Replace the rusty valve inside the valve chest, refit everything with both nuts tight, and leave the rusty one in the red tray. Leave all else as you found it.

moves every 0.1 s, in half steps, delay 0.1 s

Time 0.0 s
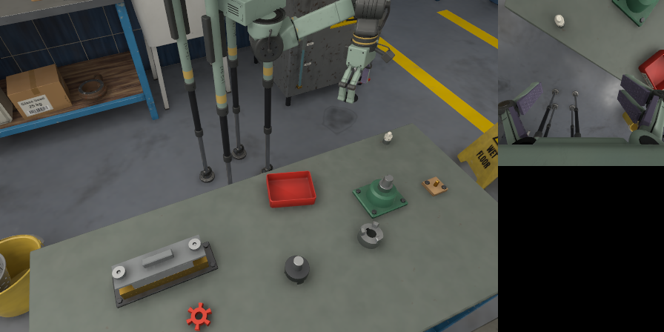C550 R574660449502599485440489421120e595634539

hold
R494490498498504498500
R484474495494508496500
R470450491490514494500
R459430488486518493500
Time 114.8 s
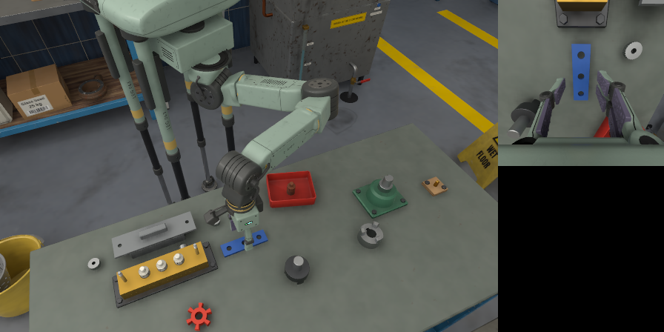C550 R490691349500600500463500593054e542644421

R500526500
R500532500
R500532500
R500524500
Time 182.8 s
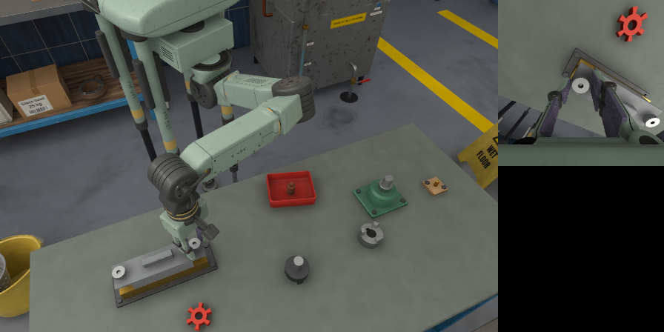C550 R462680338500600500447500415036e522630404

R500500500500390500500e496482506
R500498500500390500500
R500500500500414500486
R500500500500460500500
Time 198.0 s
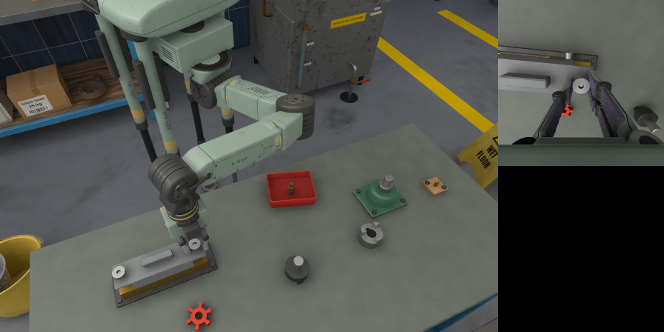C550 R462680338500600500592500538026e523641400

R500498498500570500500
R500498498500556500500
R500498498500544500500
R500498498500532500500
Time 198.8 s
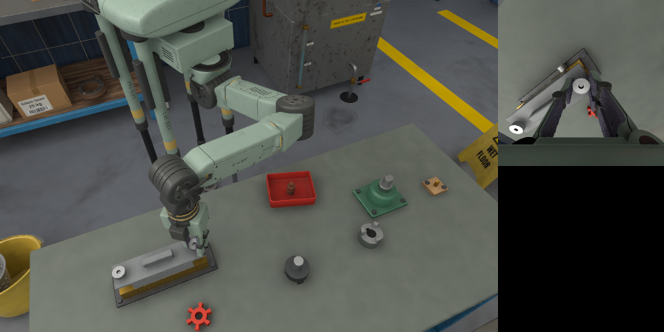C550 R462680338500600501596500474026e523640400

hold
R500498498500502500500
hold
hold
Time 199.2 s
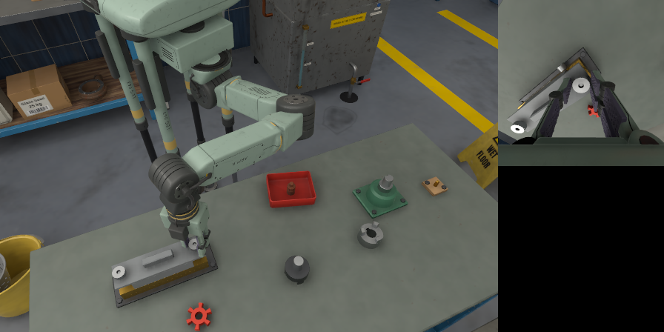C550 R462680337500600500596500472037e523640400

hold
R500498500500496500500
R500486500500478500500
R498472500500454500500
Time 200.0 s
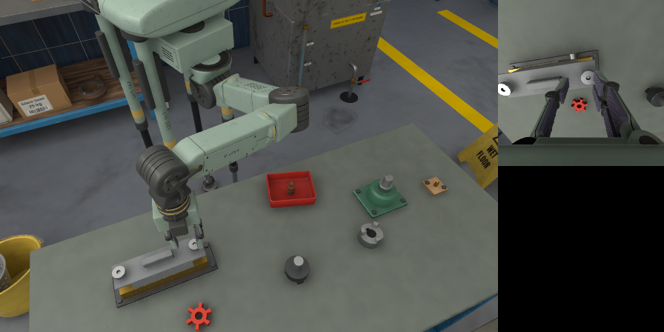C550 R457672336500600500595500531042e519634400

R429496471500402500500
R427498471500400500500
R427500471498400500500
R427502469498400500500
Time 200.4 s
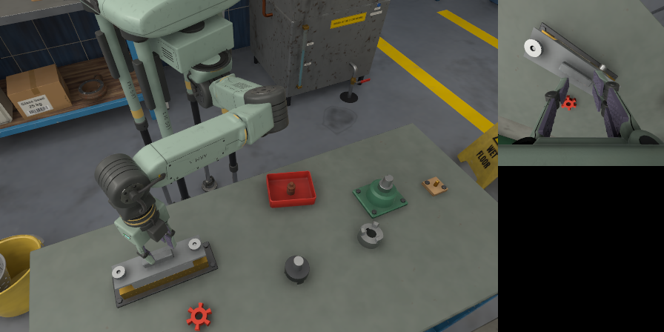C550 R442671330500600501548499587042e505628394

R431502471498402500500e435504471
R433508473498400500500e437510471
R445518478500404500500
R455524482498410500500
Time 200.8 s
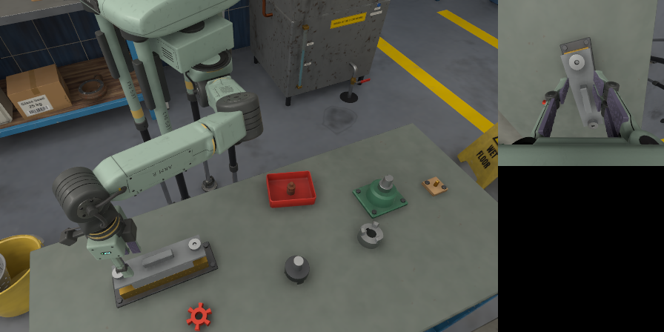C550 R427673323500600501476499597042e490627387

R469526487498426500500
R484526493498444500500
R494524496500460500500
R498518500500474502500
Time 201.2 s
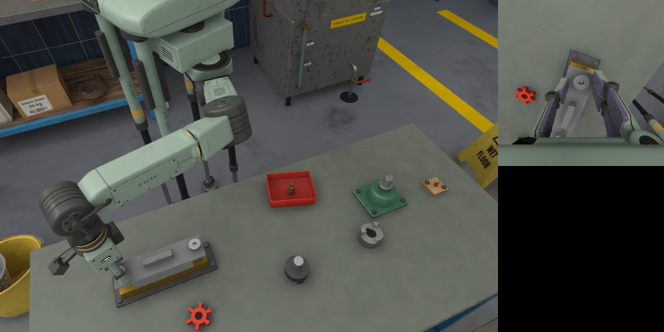C550 R421678321501600500432500573042e484628385

R498510500500486502500
R500502500
hold
hold
R500500500500500500472
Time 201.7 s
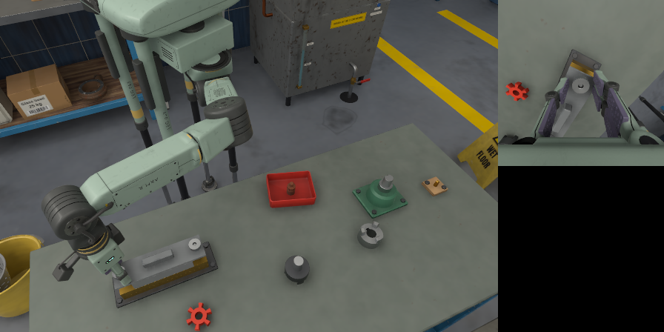C550 R421680321500600500425499567042e484629385

hold
hold
hold
hold
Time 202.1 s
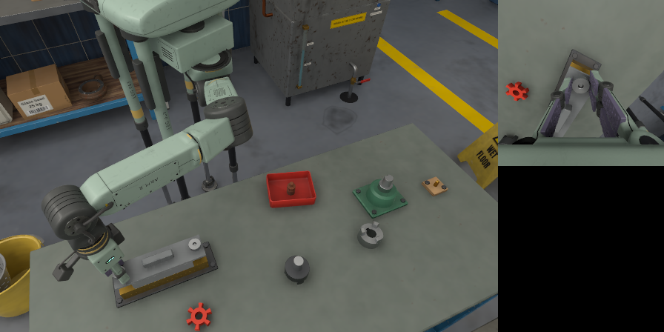C550 R421680321500600500425500567027e484629385

hold
hold
hold
R500500502500524500500
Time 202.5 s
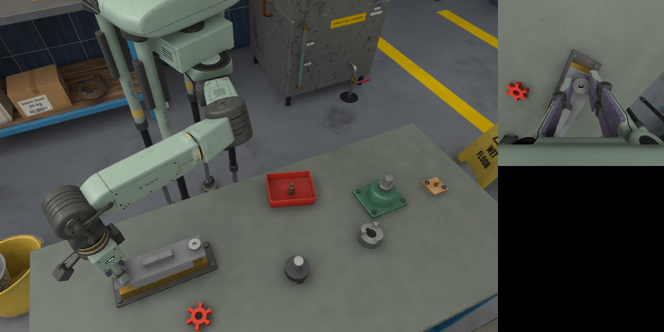C550 R421680321500600500425500567026e484629385

R500500502500564500500
R500500502500592500500
R500500502500602500500
R500500500500604500500
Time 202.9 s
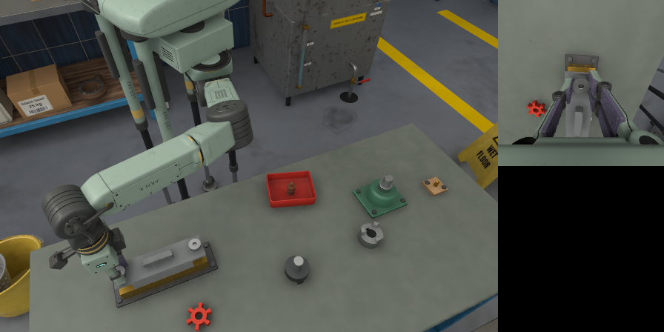C550 R421680321500600500467500594026e485631384

R500500500500600500500
R500500500500600500500
R500500500500604500500
R500500500500602500500
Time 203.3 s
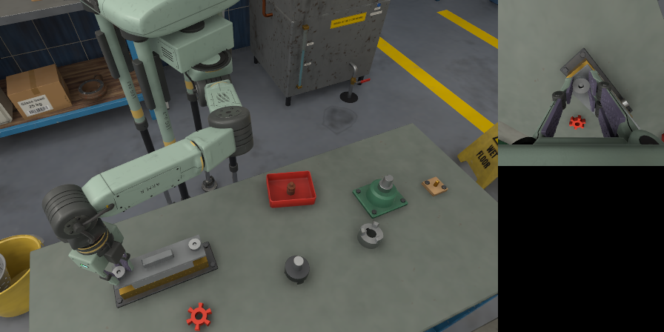C550 R421680321500600500541500591026e485634383

R500500500500604500500
R500500500500598500500
R500498500500594500500
R500498500500582500500
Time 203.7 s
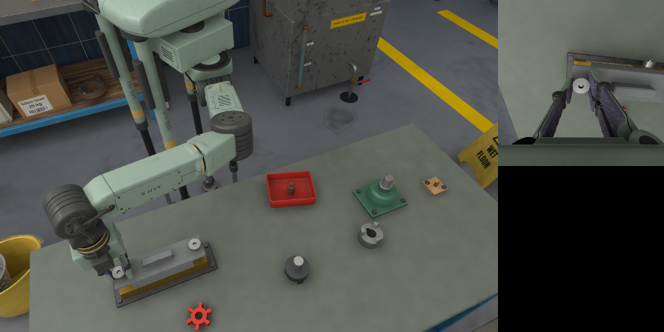C550 R421680321500600500592500540026e485637382

R500498500500572500500
R500498500500558498500
R500498498500544500500
R500498498500530500500
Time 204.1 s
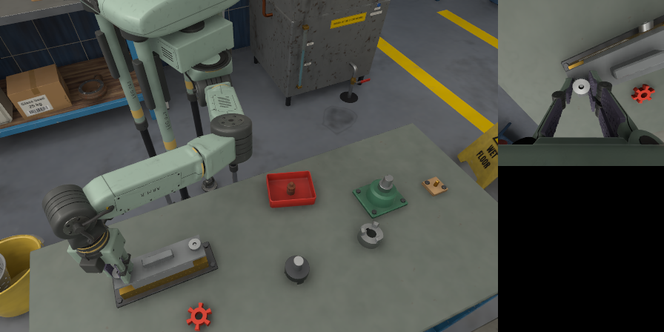C550 R421680321500600500600500493026e485639382

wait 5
R500496500
hold
hold
R500496500500502500518
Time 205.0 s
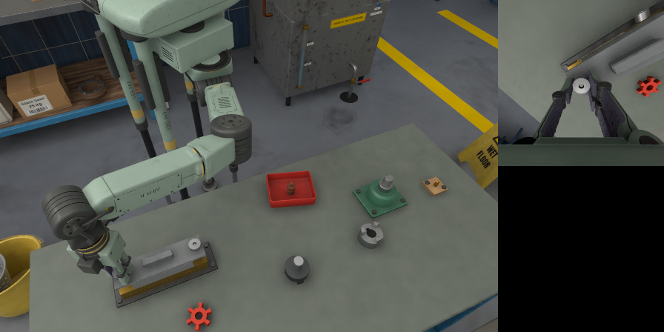C550 R421680321500600500599500485026e485639381

hold
hold
hold
hold
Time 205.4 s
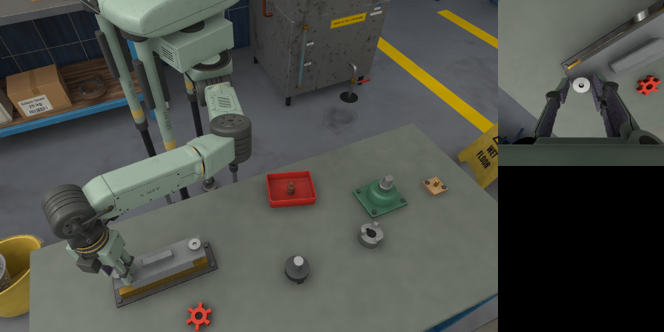C550 R421680321500600500599500484044e485639381

hold
R500492500500488500500
R500474500498466500500
R500456500492448504536
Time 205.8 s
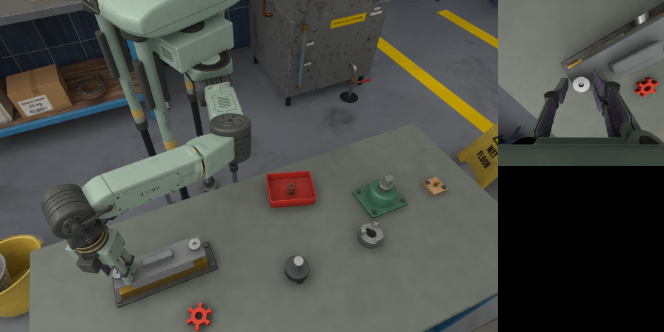C550 R421679321500600500600500491044e485638382

R500442500480440511500
R502440502471438515500
R505444512467436519500e566470533
R507454522469440525500e571490531
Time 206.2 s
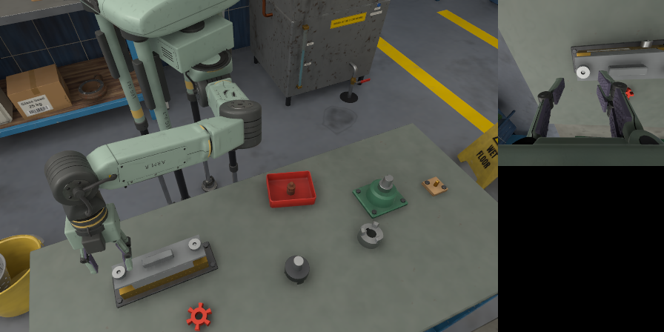C550 R421667322495598483593511534061e491631386

R509460532469440529500e575510529
R512464538471442533500e573520527
R514468541476448535500e570512533
R512474538479456533500e558502534
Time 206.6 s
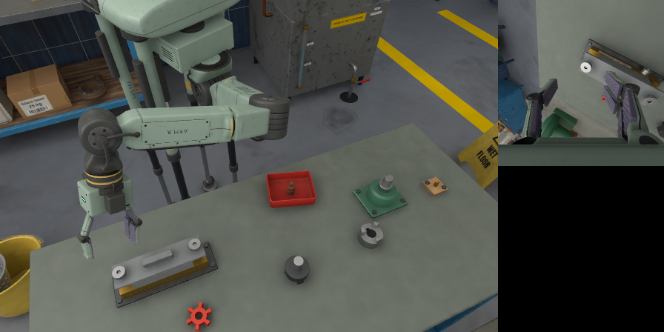C550 R423658329486589457565541564080e506632392

R507484528485470525500e537500524
R505490516493482514500e521500515
R502496506498492506500
R500500502
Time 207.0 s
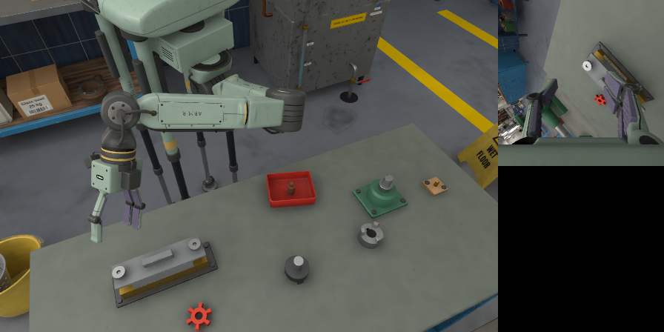C550 R425654334483582445544556570080e516632398

hold
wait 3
R500502498
hold
hold
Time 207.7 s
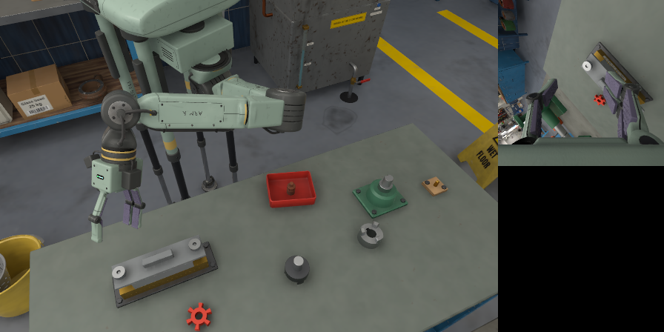C550 R425655334483582445543556571080e516632398

hold
hold
hold
hold
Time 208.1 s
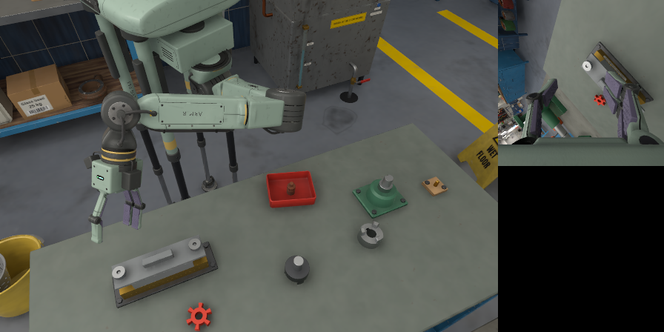C550 R425655334483582445543556571080e516632398

hold
hold
hold
hold
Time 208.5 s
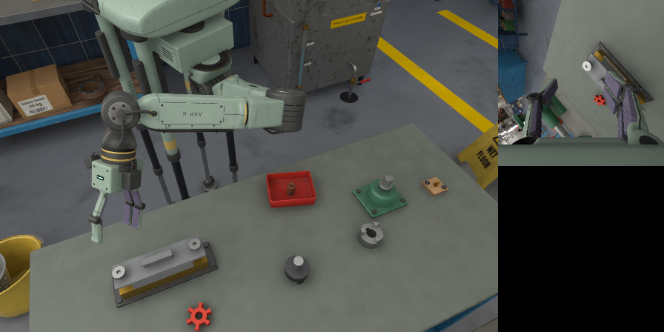C550 R425655334483582445543556571080e516632398

done
